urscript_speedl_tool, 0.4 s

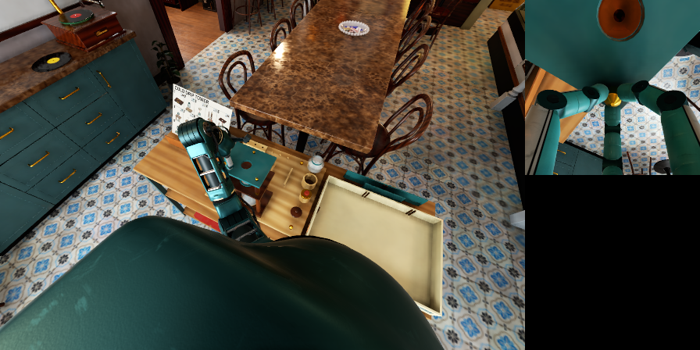R -138 578 403, 0 100 3, -36 3 -93, 12, tips 0 -14 151, 13 7 151, -12 7 151. Base. Head 38 59. Camera 934, 0 85 52, 100 0 0

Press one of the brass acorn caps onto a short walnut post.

speedl(in_tool([0.000, 0.001, 0.022, 0.00, 0.00, 0.00]), a=5)
rq_move(214)
set_thumb([0.000, 0.005, -0.005])
set_index([-0.006, -0.004, -0.007])
set_middle([0.009, -0.005, -0.011])
set_base([0.000, 0.000, 0.000])
set_head([0.00, 0.00])
